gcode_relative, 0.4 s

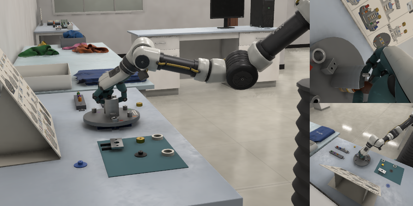R 581 -554 68, 0 -42 -91, 100 0 0, 22, tips 16 21 106, 17 73 108, 7 44 74, -10 40 66, -21 39 60. Base. Camera 746 770 407, -23 -94 -25, -97 24 -2

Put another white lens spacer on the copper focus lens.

G91 G1 X-2.2 Y8.9 Z41.8 A-0.3 B-0.3 C5.9 S22.5
